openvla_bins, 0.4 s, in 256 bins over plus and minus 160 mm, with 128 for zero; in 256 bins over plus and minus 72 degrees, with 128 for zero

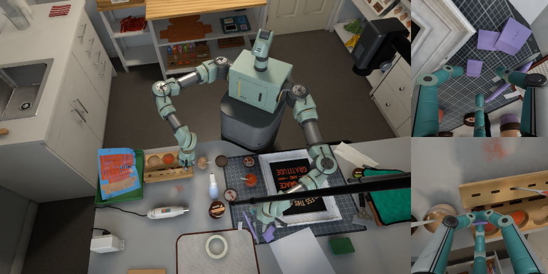R -103 143 1356, -7 55 83, -85 -47 23, 2, tips 0 -8 146, 7 0 146, -9 7 148. L 273 400 1211, -3 50 87, -10 86 -50, 68, tips 0 41 144, 37 -21 145, -36 -21 145. Base. Camera 1280, -7 -53 -84

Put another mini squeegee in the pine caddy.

131 129 131 128 128 128 0 128 127 128 129 129 129 127 129 129 128 133 136 128 128 128 119 128 128 127 128 129 127 129 129 127 128 128 128
